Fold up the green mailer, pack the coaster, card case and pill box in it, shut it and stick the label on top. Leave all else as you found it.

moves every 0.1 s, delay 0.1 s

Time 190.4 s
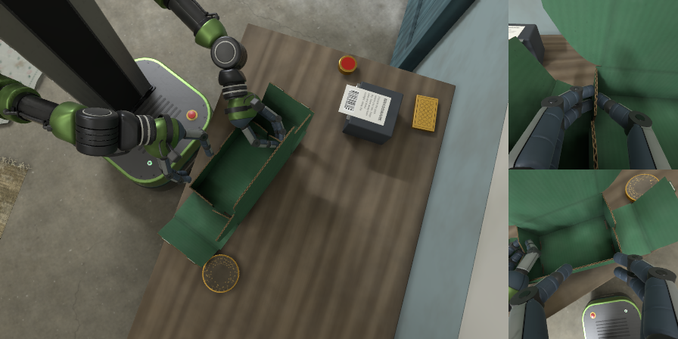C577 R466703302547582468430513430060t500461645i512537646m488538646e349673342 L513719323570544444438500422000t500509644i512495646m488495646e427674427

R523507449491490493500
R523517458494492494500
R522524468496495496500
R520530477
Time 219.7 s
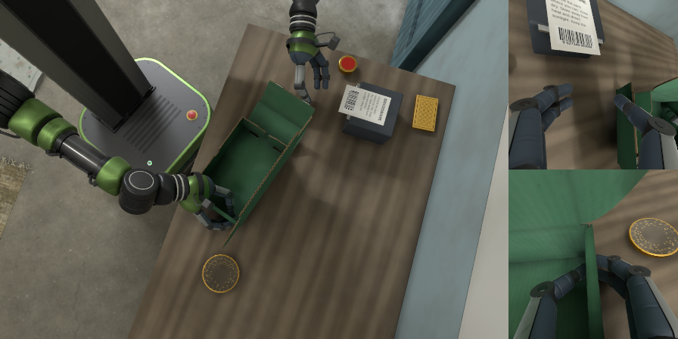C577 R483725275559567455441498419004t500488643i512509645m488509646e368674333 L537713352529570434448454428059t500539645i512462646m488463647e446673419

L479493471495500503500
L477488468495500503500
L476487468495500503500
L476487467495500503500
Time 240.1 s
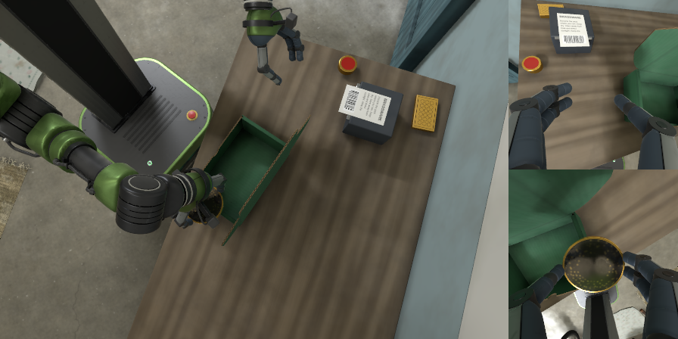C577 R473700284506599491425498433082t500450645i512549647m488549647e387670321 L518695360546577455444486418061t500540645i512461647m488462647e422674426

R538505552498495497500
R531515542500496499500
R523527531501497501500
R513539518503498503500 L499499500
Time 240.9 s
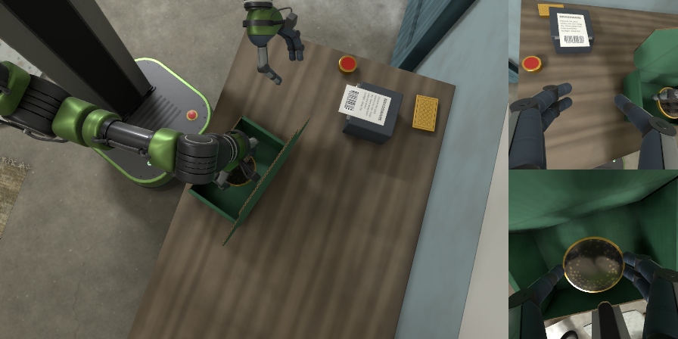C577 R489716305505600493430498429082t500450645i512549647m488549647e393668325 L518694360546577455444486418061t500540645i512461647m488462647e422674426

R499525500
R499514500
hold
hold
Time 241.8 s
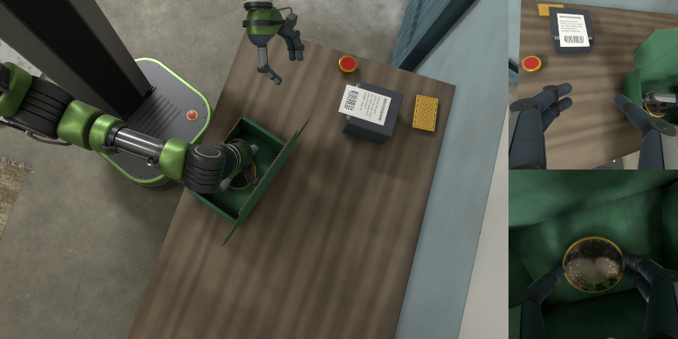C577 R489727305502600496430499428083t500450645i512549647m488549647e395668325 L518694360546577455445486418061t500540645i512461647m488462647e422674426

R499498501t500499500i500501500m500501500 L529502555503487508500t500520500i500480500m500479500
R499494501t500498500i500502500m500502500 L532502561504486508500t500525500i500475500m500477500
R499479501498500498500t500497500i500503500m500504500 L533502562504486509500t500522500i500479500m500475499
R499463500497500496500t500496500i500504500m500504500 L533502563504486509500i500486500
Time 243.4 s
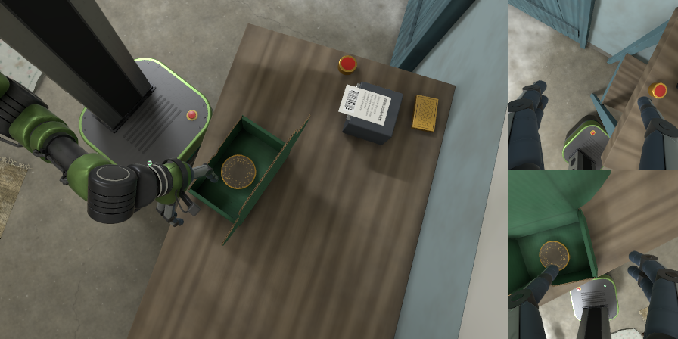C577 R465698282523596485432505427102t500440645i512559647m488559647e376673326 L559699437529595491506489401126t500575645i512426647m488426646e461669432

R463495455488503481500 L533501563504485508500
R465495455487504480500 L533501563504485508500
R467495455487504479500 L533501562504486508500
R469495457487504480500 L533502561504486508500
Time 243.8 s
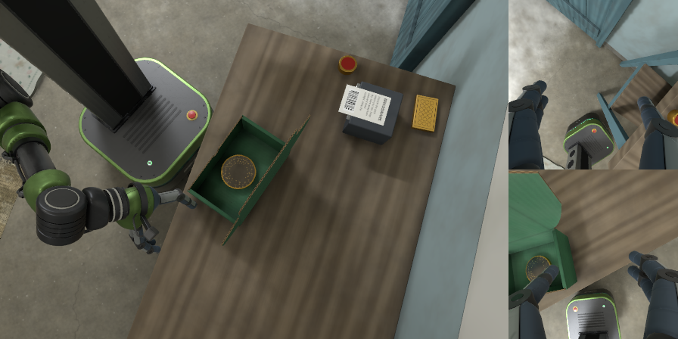C577 R454696267541587473431510428102t500440645i512559647m488559647e367674332 L570700457520598499523494403126t500575645i512426647m488426646e475662441

R477497469490503485500 L529508555504487508500
R486498482 L524515547504489506500
L516529532503493504500
L509538518502496502500
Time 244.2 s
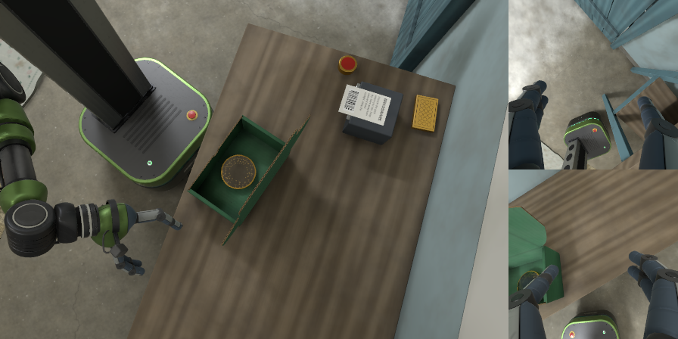C577 R448695258553577464431514429102t500440645i512559647m488559647e362674337 L580704475511599504536500407126t500575645i512426647m488426646e488650450

L502533507
hold
hold
hold
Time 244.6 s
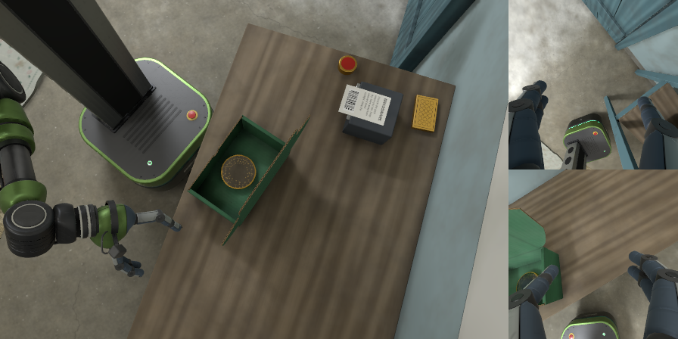C577 R448695257553576463431514429102t500440645i512559647m488559647e362674337 L581713478509599506538502408126t500575645i512426647m488426646e492646453

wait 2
R499500500
L499499500
hold
R499501499
hold
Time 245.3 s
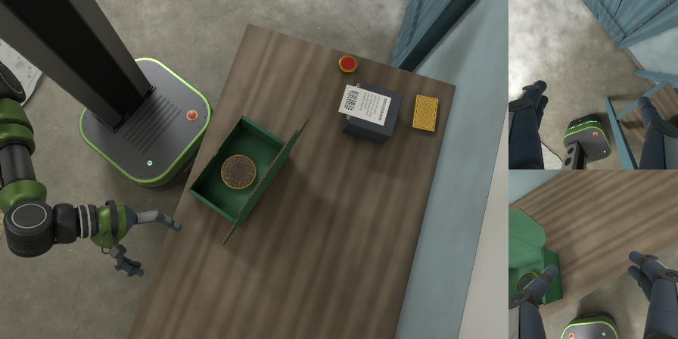C577 R447695257553576463431514429102t500440645i512559647m488559647e362674337 L581714478509599506538502408126t500575645i512426647m488426646e492646453

hold
hold
B500500499
B501502490
B504504473
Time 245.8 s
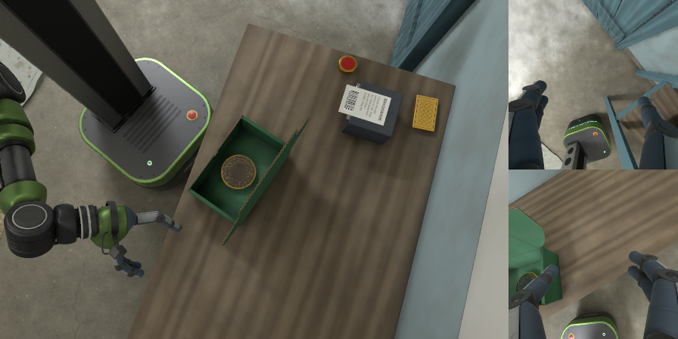C577 R447695257553576463431514429102t500440645i512559647m488559647e362674337 L581714477509599506538502407126t500575645i512426647m488426646e492646453

B507507456
B509509445
B509510440
B509509441
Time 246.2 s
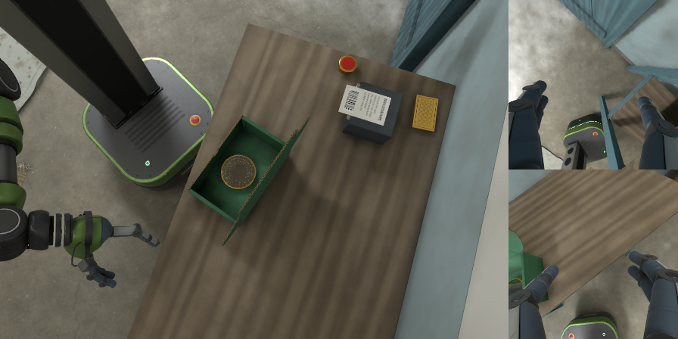C577 R432695250548576456422514439102t500440645i512559647m488559647e359674340 L596714449510599504525502403126t500575645i512426647m488426646e503646440

B508508450
B505505465
B502502483
B500500495
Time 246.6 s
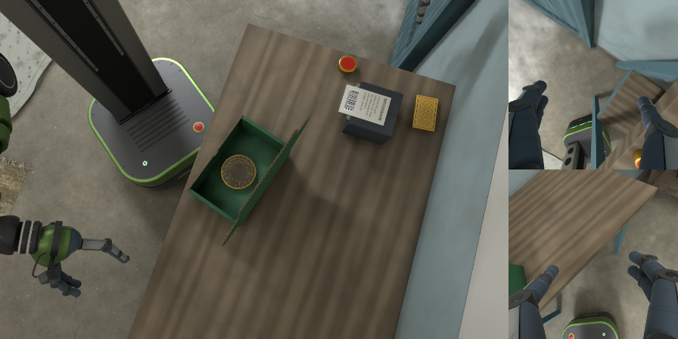C577 R417695244541576451415514450102t500440645i512559647m488559647e357674344 L606714421510599503512502401126t500575645i512426647m488426646e513646421

B500500498
B500501497
B501501495
B501502493
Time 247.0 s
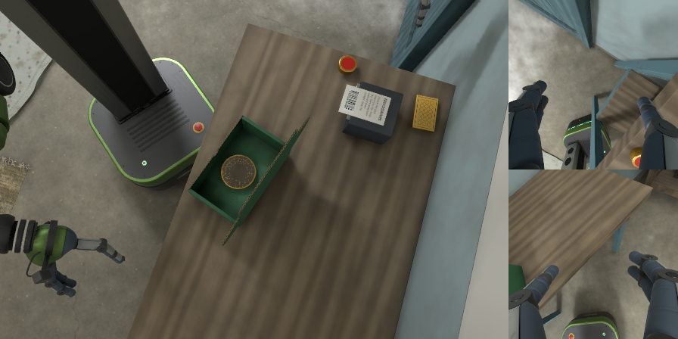C577 R416695245541576450414514451102t500440645i512559647m488559647e356674345 L606713419511599503511502401126t500575645i512426647m488426646e513646420

R499500500 B502502491
B502502490
B502502489
B502502487
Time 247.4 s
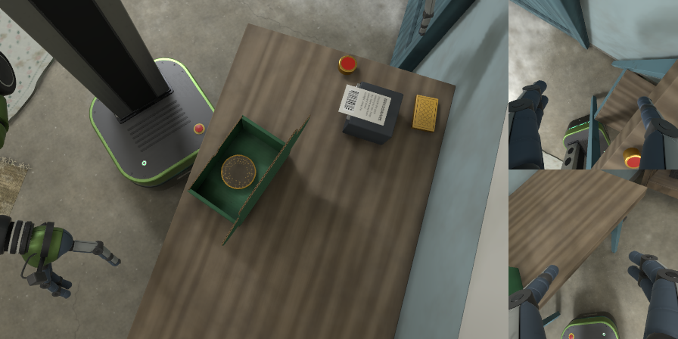C577 R413695244539576449413514453102t500440645i512559647m488559647e356674346 L608714413511599503508502400126t500575645i512426647m488426646e515646417

B502502486
B502502485
B502502485
B502503484
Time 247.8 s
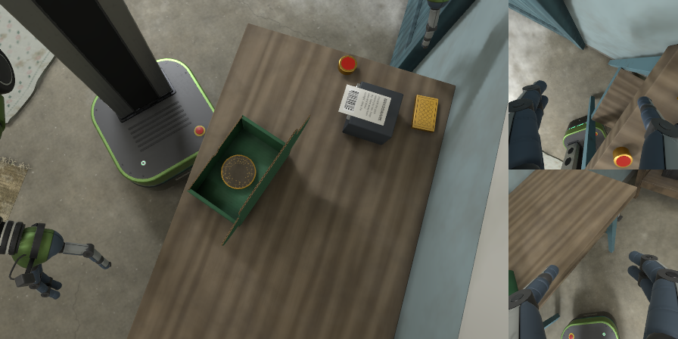C577 R408695243537576447411514457102t500440645i512559647m488559647e355674347 L609714403511599502504502400126t500575645i512426647m488426646e517646411

B502503483
B503503482
B503503482
B503503483
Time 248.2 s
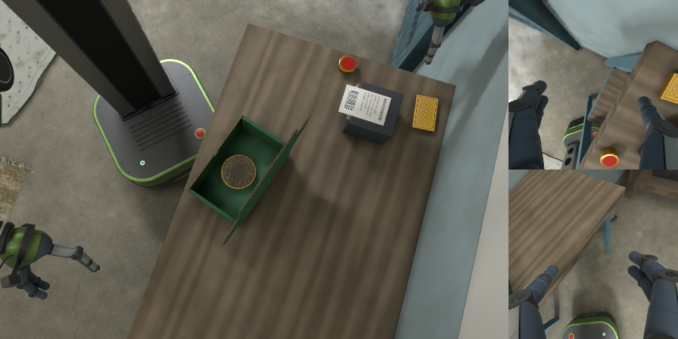C577 R402695242534576445409514462102t500440645i512559647m488559647e355674349 L611713392511599501499502400126t500575645i512426647m488426646e520646405

B502503483
B502503483
B502502483
B503502484
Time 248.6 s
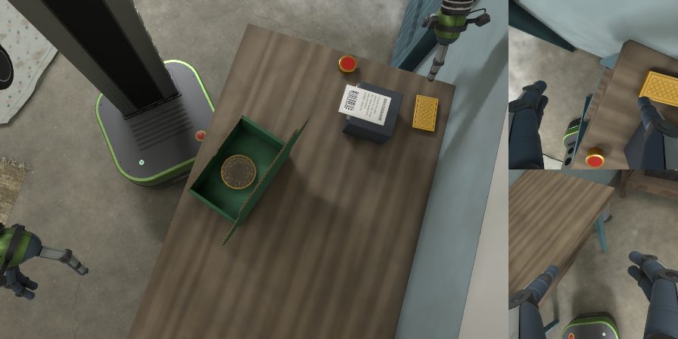C577 R395695241532576444407514467102t500440645i512559647m488559647e354674350 L613713380511599501493502400126t500575645i512426647m488426646e522646398

B502502485
B502503486
B502502487
B502502488
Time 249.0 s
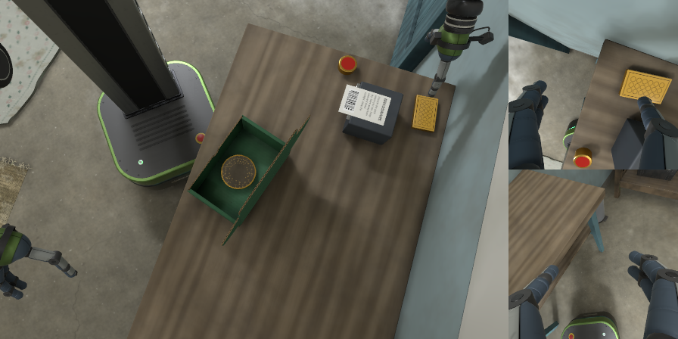C577 R390695241529576442405514471102t500440645i512559647m488559647e353674352 L613713370511599501489502401126t500575645i512426647m488426646e523646391

B501502489
B501502490
B501501492
B501501494
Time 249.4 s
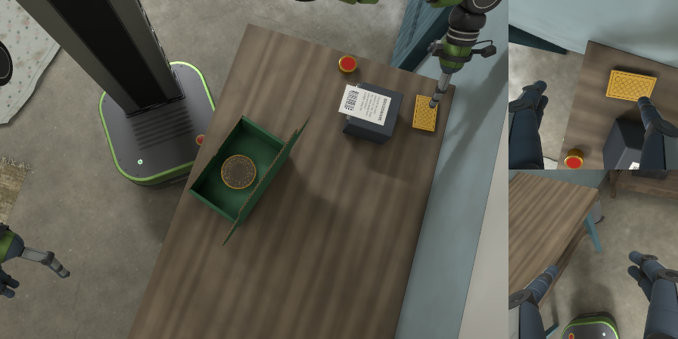C577 R386695241527576441404514474102t500440645i512559647m488559647e353674353 L613713362511599500486502401126t500575645i512426647m488426646e524646387

B501501496
B501500497
hold
hold
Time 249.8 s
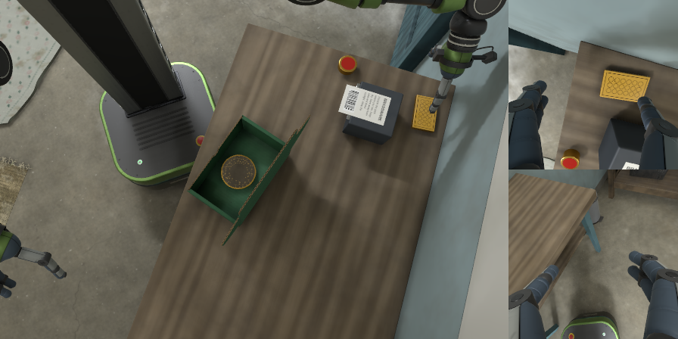C577 R385695241526576441404514475102t500440645i512559647m488559647e353674353 L613714360511599500485502401126t500575645i512426647m488426646e524646385

B500501498
B500501496
B501501494
B501501494
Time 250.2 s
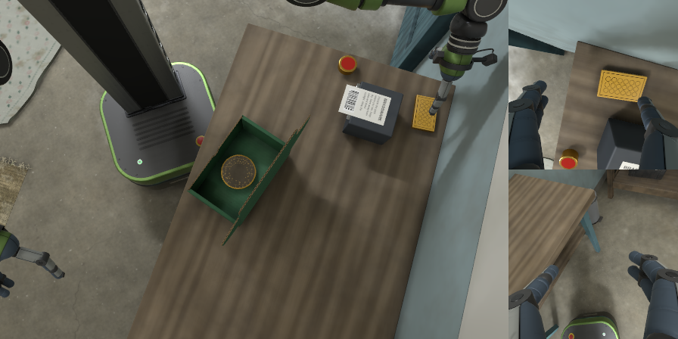C577 R383695241526576441404514476102t500440645i512559647m488559647e353674354 L613714358511599500484502401126t500575645i512426647m488426646e525646384

B501501493
B501501492
B501502492
B501502492
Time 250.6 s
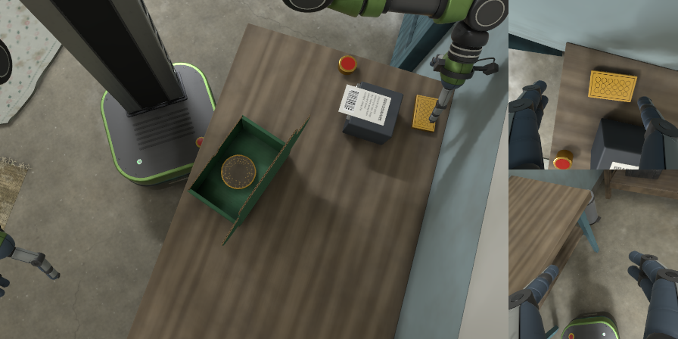C577 R381695241525576440403514478102t500440645i512559647m488559647e353674354 L613713353511599500482502402126t500575645i512426647m488426646e525646381

B501501493
B501501494
B501501495
B501500496
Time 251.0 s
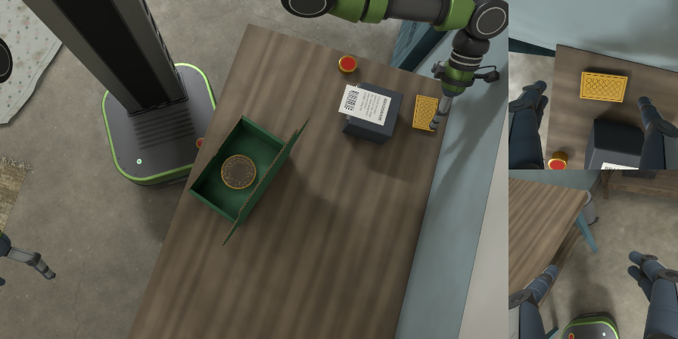C577 R379695241523576440403514480102t500440645i512559647m488559647e353674355 L613713348511599499480501402126t500575645i512426647m488426646e525646378

hold
hold
hold
hold
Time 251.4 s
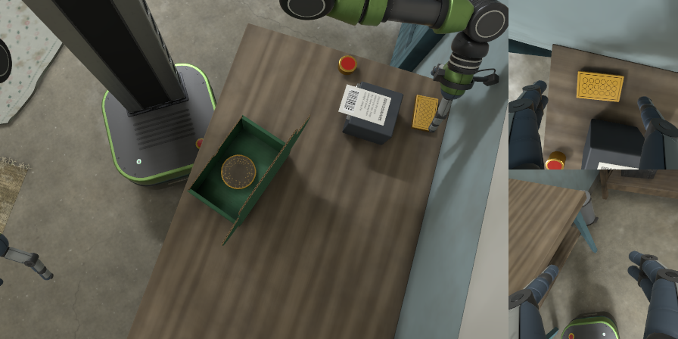C577 R378695241523576440403514480102t500440645i512559647m488559647e353674355 L613713347512599499479501402126t500575645i512426647m488426646e525646377

L499499501500500500500
hold
hold
hold
hold
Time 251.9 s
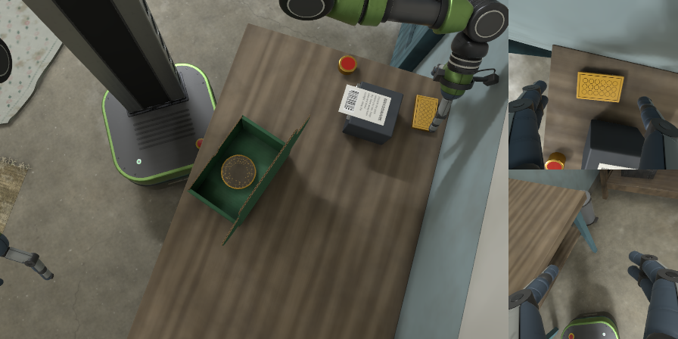C577 R378695241523576440403514480102t500440645i512559647m488559647e353674355 L613714347512599499479501402126t500575645i512426647m488426646e525647377

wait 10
L496509496t500494500i500505500m500505500
L494520492500501500500
L493529491t500494500i500505500m500505500
L495531493t500494500i500504500m500505500
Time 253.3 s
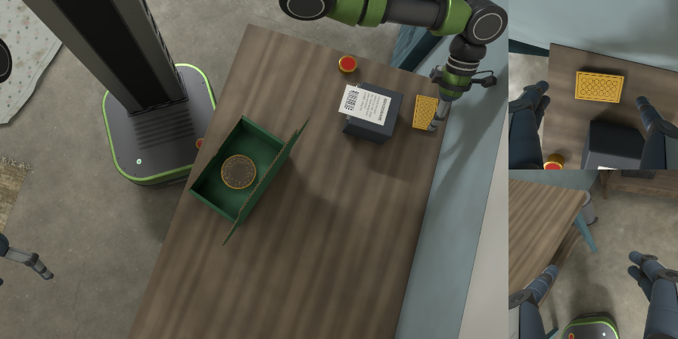C577 R378695241523576440403514480102t500440645i512559647m488559647e353674355 L612716346512599499479501402124t500571645i512430647m488430647e525647377

L496528496t500494500i500504500m500505500
L498523499t500494500i500504500m500505500
L499514500t500495500i500504500m500504500
Lt500494500i500504500m500504500
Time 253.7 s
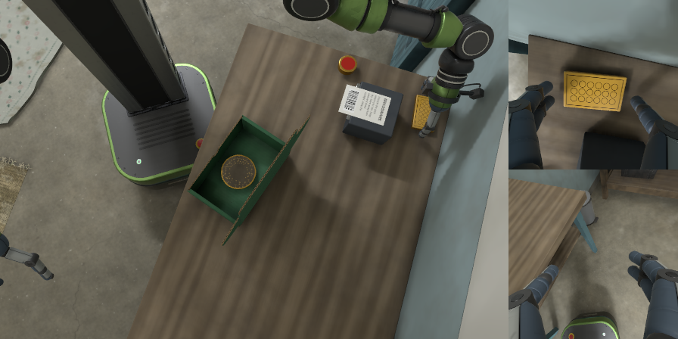C577 R378695241523576440403514480102t500440645i512559647m488559647e353674355 L611726344512599499479501402111t500564645i512435647m488436647e527644375

Lt500494500i500504500m500504500
Lt500494500i500504500m500504500
Lt500494500i500504500m500504500
Lt500494500i500504500m500504500
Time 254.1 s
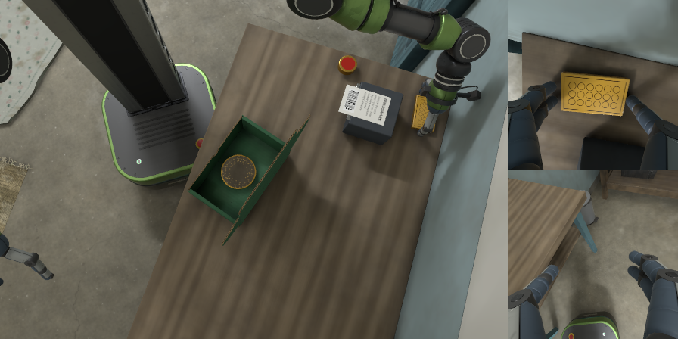C577 R378695241523576440403514480102t500440645i512559647m488559647e353674355 L611728344512599499479501402100t500557645i512440647m488440647e528643375

Lt500494500i500504500m500505500
Lt500494500i500504500m500505500
Lt500499500i500499500m500501500
Lt500495500i500503500m500503500
Lt500490501i500506501m500507501
Lt500487500i500510501m500510501
hold
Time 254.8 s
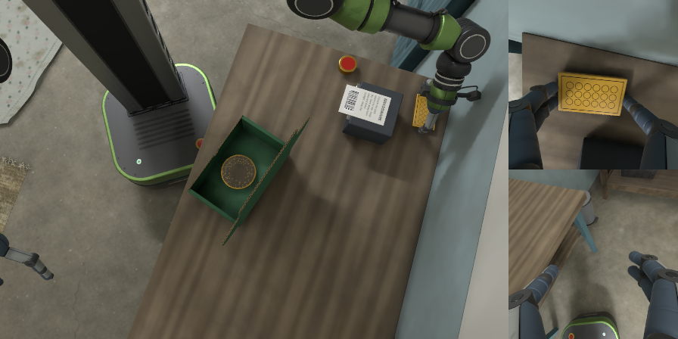C577 R378695241523576440403514480102t500440645i512559647m488559647e353674355 L611728344512599499479501402090t500550645i512444647m488443646e528643375

Lt500488500i500510501m500511501
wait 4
L498498501
hold
hold
L498498501
hold
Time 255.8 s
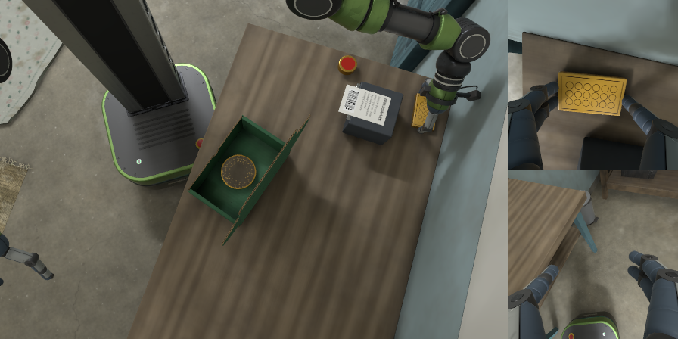C577 R378695241523576440403514480102t500440645i512559647m488559647e353675355 L611728344512599499479501402089t500550645i512444647m488444646e527643375

hold
hold
L498483500
L498467500
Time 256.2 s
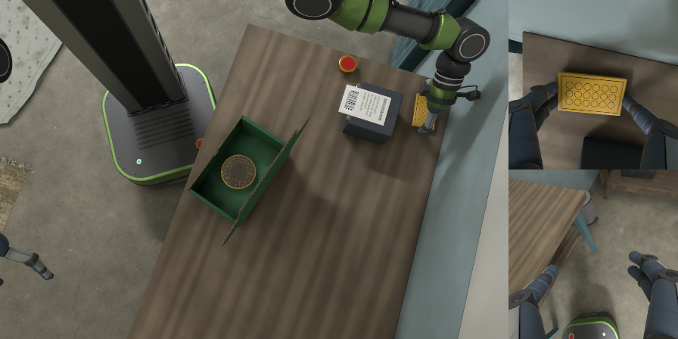C577 R378695241523576440403514480102t500440645i512559647m488559647e353674355 L611727344512599499479501402089t500550645i512444647m488444646e527644375

L497449501
L495439502
L487440503500501500500
L477448503
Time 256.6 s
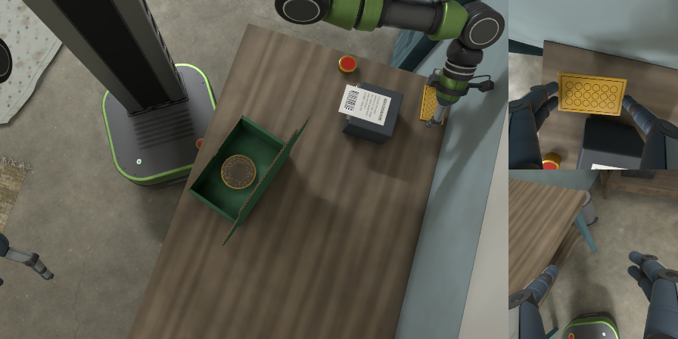C577 R378695241523576440403514480102t500440645i512559647m488559647e353674355 L610712344512599499479501402089t500550645i512444647m488444646e523648376

L461464504500502500500
L448477505500502500500
L437488507500503500500
L431494507
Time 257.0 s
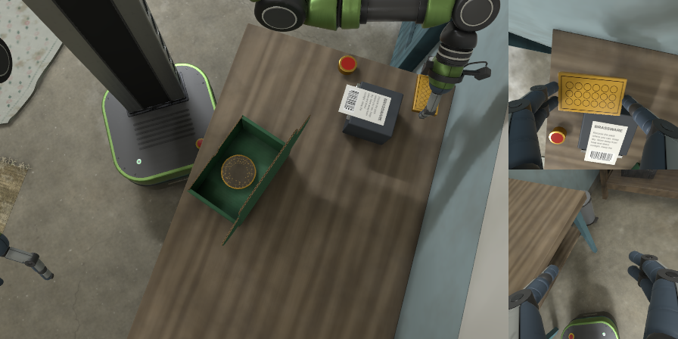C577 R378695241523576440403514480102t500440645i512559647m488559647e353675355 L599701345513599498477501403089t500550645i512444647m488444646e513656377

L428498507500503501500
L426499507500503501500
L426499507
L426500507500503501500
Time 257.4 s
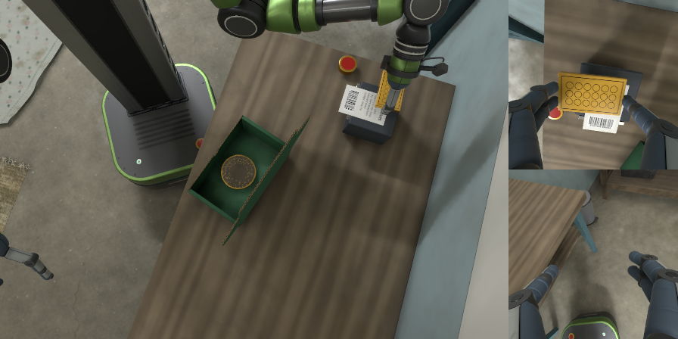C577 R378695241523576440403514480102t500440645i512559647m488559647e353674355 L576700348512599498474501404089t500550645i512444647m488444646e495667380

L426500507500503500500
L426500507500503500500
L426499508500503501500
L427499508500503501500
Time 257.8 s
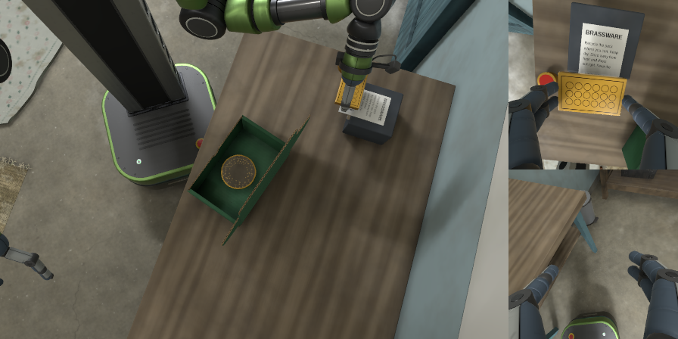C577 R378695241523576440403514480102t500440645i512559647m488559647e353674355 L553701349513599498471501404089t500550645i512444647m488444646e474673383

L428499507500503501500
L429500504500503500500
L433500496500503500500
L437500487500503500500
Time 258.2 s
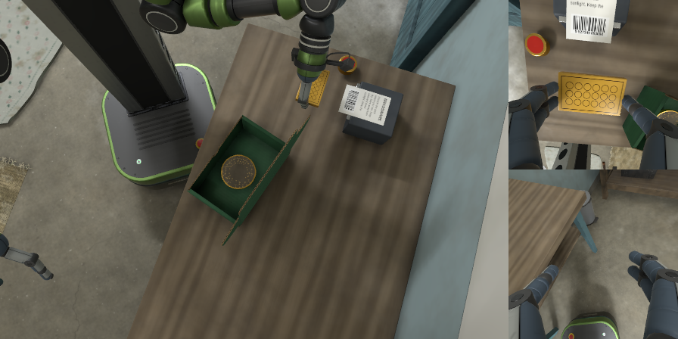C577 R378695241523576440403514480102t500440645i512559647m488559647e353674355 L530701351512599497468501405089t500550645i512444647m488444646e453674387

L444499474500503500500
L450500463500503500500
L456500453499503499500
L460500446499503499500
